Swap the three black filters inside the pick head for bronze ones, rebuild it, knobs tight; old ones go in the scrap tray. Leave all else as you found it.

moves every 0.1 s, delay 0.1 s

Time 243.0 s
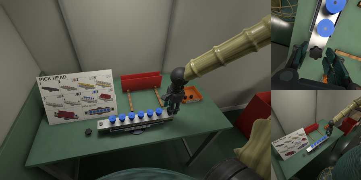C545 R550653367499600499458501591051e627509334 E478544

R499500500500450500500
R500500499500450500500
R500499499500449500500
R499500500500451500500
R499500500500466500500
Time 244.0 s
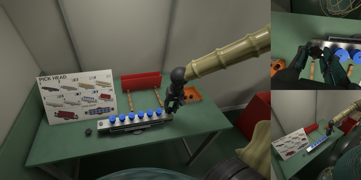C545 R550653367499600499400499501034e633516333 E478544

R500500499500520500500
R500500499500540499500
R500500499500549499500
R500500500500551500500
R500500500500551500500
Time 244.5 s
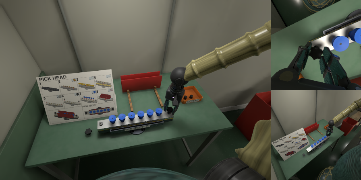C545 R550653367499600499424500565034e630512333 E478544

R499500500500551499500
R499500500500551500500
R499500500500551500500
R500500500500551500500
R499500500500551500500
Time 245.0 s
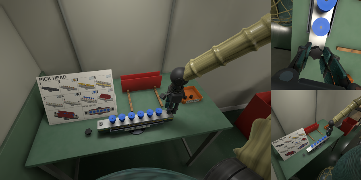C545 R550653367499600499512501599034e623505334 E478544

R499500500500550500500
R499500500500550500500e479484503
R499500501500551500500
R499500501500552500500e475483503
R500500501500553500500
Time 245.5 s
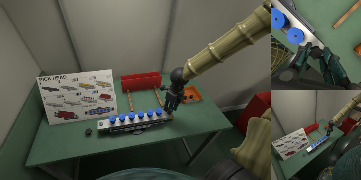C545 R550653367500600499589501545034e611497336 E478544

R500500501500554500500e468481503
R500500501500555500500e462480503
R500500501500555500500
R500500501500555500500e455481503
R500500501500556500500
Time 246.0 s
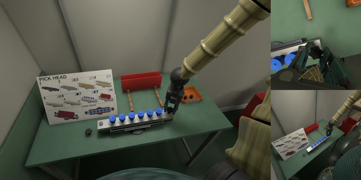C545 R550653367499600499583500445034e590486338 E478544

R500500501500556500500
R500500500500556500500
R501500500500556499500
R501500500500556499500
R501500500500556499500
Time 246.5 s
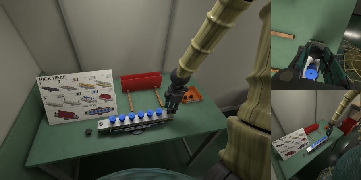C545 R550653368499600500490500400034e569480338 E478544

R501500500500543499500
R501500500500523499500
R501500500500510499500
hold
hold
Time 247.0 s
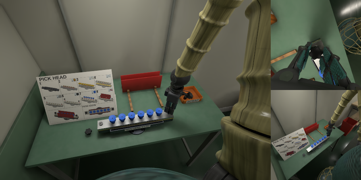C545 R551653368499600500448500414034e562479339 E478544

R500500500500500500500
hold
hold
hold
R500500500500500500500
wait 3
R500500500500500500517
hold
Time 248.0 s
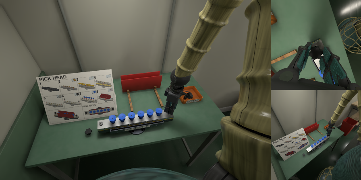C545 R551653368499600500448500415039e562479339 E478544

hold
hold
R499499499500499500500
R500499499500482499500
R500500500500459499500
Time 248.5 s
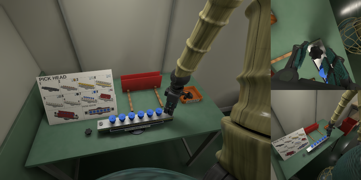C545 R551653368500600500458500409051e563479338 E478544

R500500500500447500500
R500500500500445500500
R500500500500445500500
R500500500500444500500
R500500500500444500500
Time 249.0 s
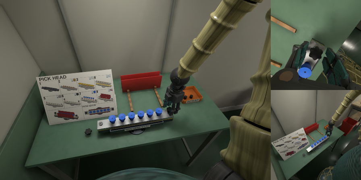C545 R551653368500600499559500419051e583484338 E478544

R500500500500445500500
R500500499500445500500e543519497
R499500499500445500500
R499499500500446500500
R499499500500447500500
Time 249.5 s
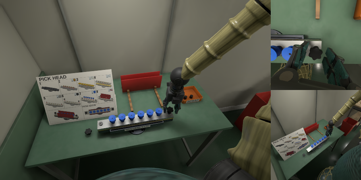C545 R550653367500600499599500512051e608494336 E478544

R500500499500448500500
R499500500500449500500
R499500500500449500500
R499500499500449500500
R500500499500450500500
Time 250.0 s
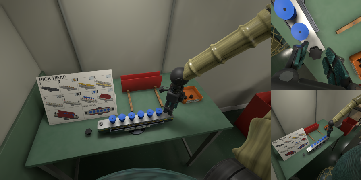C545 R550653367500600499543501590051e621504335 E478544

R500500500500450500500
R499500500500449500500
R499499500500449500500
R500499499500450500500
R500500499500450500500
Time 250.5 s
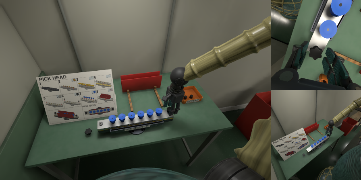C545 R550653367499600499450500586051e629511333 E478544

R499500500500449500500
R499500500500449500500
R499500500500450500500
R500500500500458500500
R500500499500474500500
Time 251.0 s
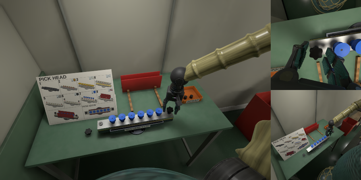C545 R550654367499600499401499512051e633516333 E478544

R499500499500488500460
R499499500500496499460
R500499500500500499460
R500499500500501500490
R500499500500510500490
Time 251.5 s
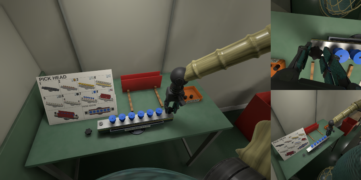C545 R550654367499600499400499501034e634516333 E478544

R500500500500530500490
R500500500500546500500
R500500500500551500500
R500500500500551500500
R500500500500551500500
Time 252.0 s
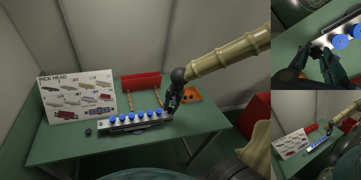C545 R550654367499600499431500572034e630512334 E478544

R500500500500551500500
R500500500500550500500
R500500500500550500500
R500500500500551500500
R500500500500551500500
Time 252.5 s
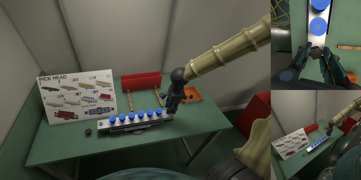C545 R550654367499600499521501598034e623506334 E478544

R500500500500551500500
R500500500500551500500
R500500500500551500500
R500500500500552500500
R500500500499553500500
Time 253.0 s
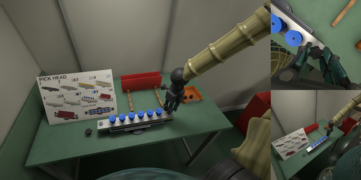C545 R550654367499600500593501536034e612498336 E478544

R500500500499553500500e469481504
R500500500499553500500
R500500501499554500500
R500500500500555500500
R500500500500556500500
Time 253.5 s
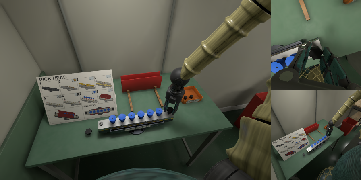C545 R550654367499600499578500438034e593487338 E478544

R500500500500556499500e451483502
R500500500500556499500
R500500500500556499500
R500500500500556499500
R500499500500552499500
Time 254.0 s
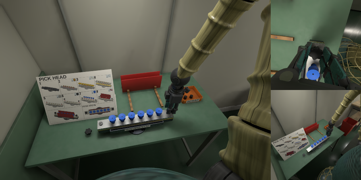C545 R550654368499600500481500402034e570480338 E478544

R500499500500535499500
R500499500499517499500
R500499500499506499500
hold
hold
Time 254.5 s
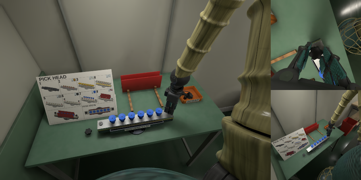C545 R551654368500600500449500414034e564480339 E478544

R500499500500500500516
hold
hold
hold
R500500500499487500500
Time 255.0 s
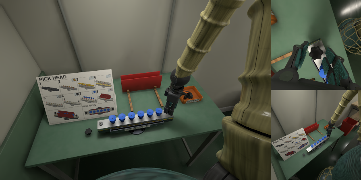C545 R551653368500600500448500414050e564479338 E478544

R500500500499464500500
R500500499500449500500e523504500
R500500499501445500500
R499500499500444500500
R499500500500444500500
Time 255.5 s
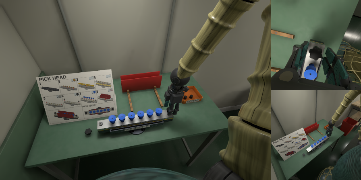C545 R551654367499600499536499407050e580483338 E478544

R501500500500445500500
R500500500500445500500
R499500500500446500500
R499500500500447500500
R499500500500447500500
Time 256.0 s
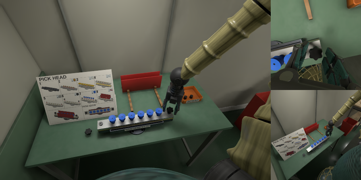C545 R550654367500600499599500486050e605494337 E478544

R500500499500447500500
R500500499500448500500
R500500499500449500500
R499499500500449501500
R499499500500449500500
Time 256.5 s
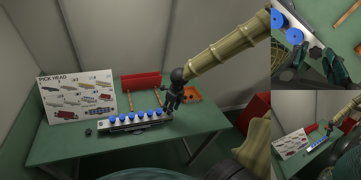C545 R550654367499600499565501576050e620503335 E478544

R500500500500449500500
R499500500500450500500
R499500500500450500500
R499500499500449500500
R500500499500449500500
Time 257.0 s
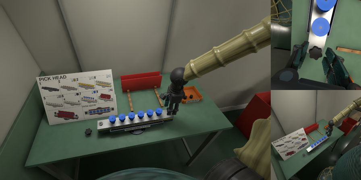C545 R550654367500600499473501596050e628510334 E478544

R500499500500450500500
R499499500500450500500
R499500500500449500500
R500500500500449500500
R500500500500454500500
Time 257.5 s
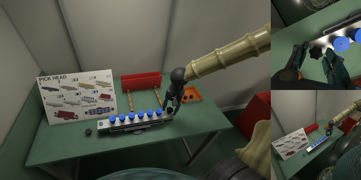C545 R550654367499600499405500531050e633515333 E478544

R499500499500469500500
R499500499500485500460
R499499500500495500460
R500499500500499500460
R500500499500500500463
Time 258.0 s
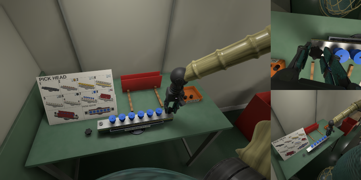C545 R550654367499600499400499501034e634517333 E478544

hold
hold
R500500499500522500500
R500500499500544500500
R500500499500550500500
R500500499500551500500
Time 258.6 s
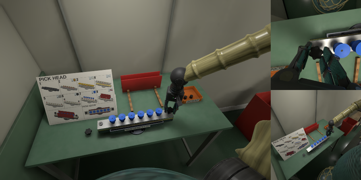C545 R550654367499600499409500542034e632514333 E478544

R499500500500551500500
R499500500500550500500
R499500500500550500500
R499500500500551500500
R499500500500551500500
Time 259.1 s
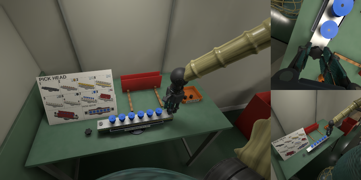C545 R550654367499600499484501599034e626509334 E478544

R499500500500550500500
R499500500500550500500
R499500500500551500500
R499500501500551500500
R499500501500550500500e479485503
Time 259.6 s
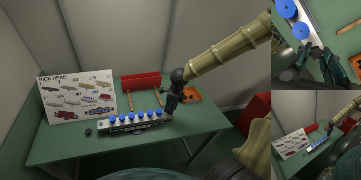C545 R550654367500600499573501569034e618502335 E478544

R499500501500551500500
R500500501500552500500e475483503
R500500501500547500500
R500500501500534500500
R500500501500523500500e485492501
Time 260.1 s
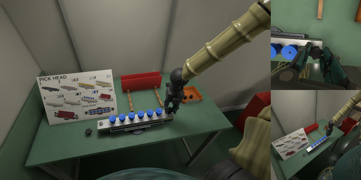C545 R550654367500600499599500484034e606494337 E478544

R500500501500518500500
R500500501500518500500
R500500501500518500500
R500500501500518500500e487493501
R500500501500518500500
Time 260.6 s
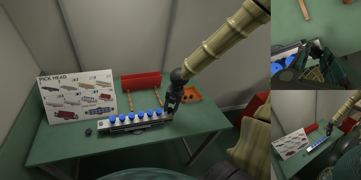C545 R550654367500600499586500449034e598490338 E478544

R500500501500518500500
R500500501500518500500
R500500501500518500500
R501500501500518500500
R501500501500518500500e483493501
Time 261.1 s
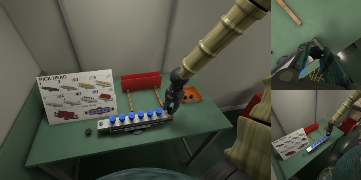C545 R550654367500600499564499423034e591487338 E478544

R501500501500518500500
R500500501501518500500
R501500501501519500500
R501500501501519500500
R501500500501519500500
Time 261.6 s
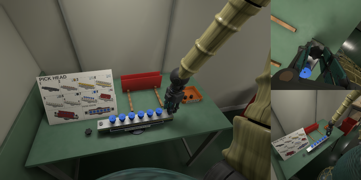C545 R550654367499600499534499406034e582484338 E478544

R501500500500517500500
R501500500500512500500
R501500500500509499500
R501500500500508499500
R500500500500507500500
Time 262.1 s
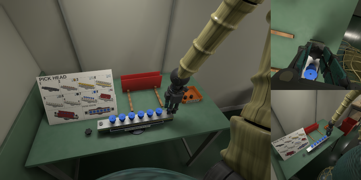C545 R550654368499600499511499401034e578482339 E478544

R501500500500507500500
R500500500500499500500
hold
hold
hold
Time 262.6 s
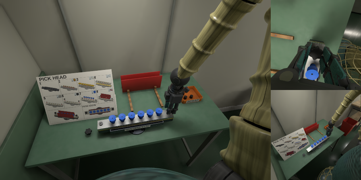C545 R550654368499600499508499400034e577482339 E478544

hold
R500500500500498500517
hold
hold
hold
R499497499
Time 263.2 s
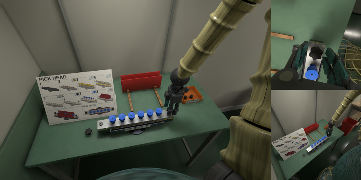C545 R550654368499600499509499400051e578482339 E478544

R497486499500498500500
R492475498500496500500
R480478495500489500500
R467488493500481500500
R454497492500474500500
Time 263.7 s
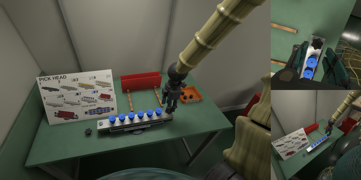C545 R542645366499600499526500404051e580478333 E478544

R446500491500470500500
R444500489500468500500
R443499488500467501500
R443500489500467501500
R443501490500467501500
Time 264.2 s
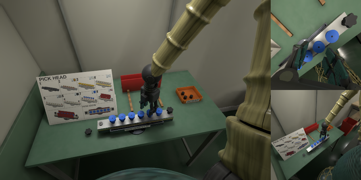C545 R511645360500600499577499436051e565482341 E478544

R442501489499467501500
R442500489499467501500
R443500489500467501500
R443500489500467502500
R442500489500467502500
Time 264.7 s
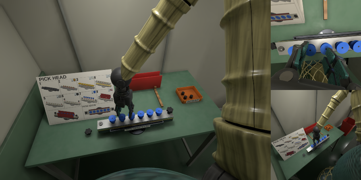C545 R480645354500600499600500495051e551490351 E478544

R442500490500467501500
R442501489500467501500
R442501489499467501500
R443500490500467501500
R446502490500468501500
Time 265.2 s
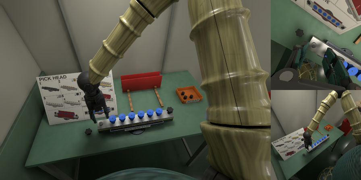C545 R449645348500600499583500555051e533502359 E478544

R453513491500473501500
R463525493500479501500
R478536496500488501500
R493542499500496501500e474523506
R500537499
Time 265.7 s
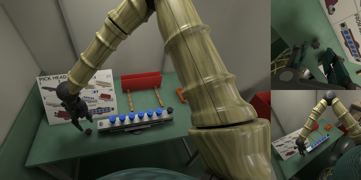C545 R432660345501600499561501579051e515517364 E478544

R500527500
R501514500
R501504500
hold
hold
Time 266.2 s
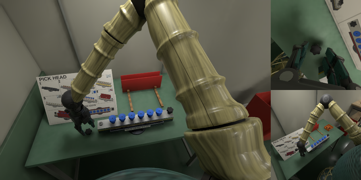C545 R432668345500600499561501579051e511521365 E478544

R500509500
R500517499
R500518499
R500513500
R501507500
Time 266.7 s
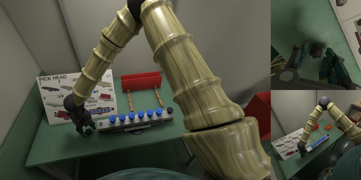C545 R433674344500600499561501579051e508525366 E478544

R501503500
hold
hold
R500500499500501500460
R500500499500501500460
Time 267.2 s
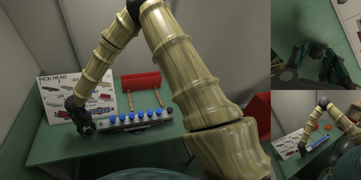C545 R433675344500600499562501579051e507525366 E478544

R500500500500500500460
R499500500500500500465
hold
hold
hold
R501483500500498500500
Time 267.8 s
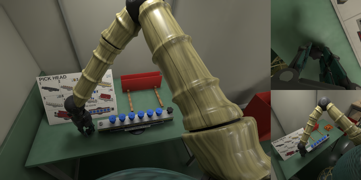C545 R433675344500600499562501579034e507525366 E478544

R502466500500494500500
R504458500500482500500
R506460501500469500500
R507472503500458500500
R509485502500452499500
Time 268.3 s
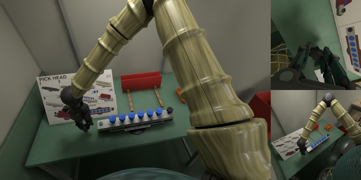C545 R435657345499600499530501595034e522519368 E478544

R510492502500449499500
R510493502500449500500
R510494501500449500500
R509495501500449500500
R509495502500449500500
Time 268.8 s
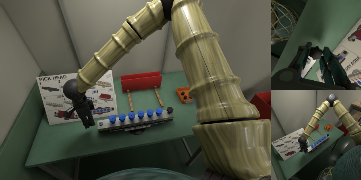C545 R440653346500600499438501578034e535525373 E478544

R509495501500450500500
R509495501500451500500
R509495502500451500500
R509495502500451500500
R509495501500451500500
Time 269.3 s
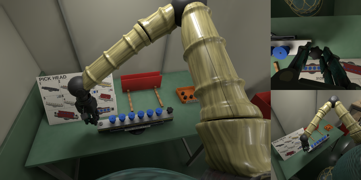C545 R445650347499600498400499494034e546531377 E478544

R509494501501451500500
R509494501501451500500
R509495501500451500500
R509496502500452500500
R509497502500454500500
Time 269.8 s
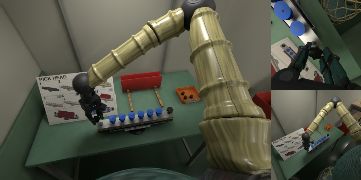C545 R450647348499600498447498415034e554535378 E478544

R506507501500467500500
R503517500500481499500
R501514500501492499500
R500505499501498500500
hold
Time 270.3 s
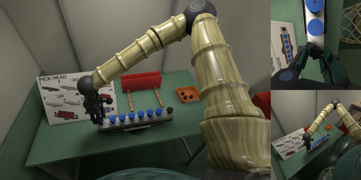C545 R453652348500600499488499401034e555538379 E478544

R500499499
hold
hold
R499500500
R499501500
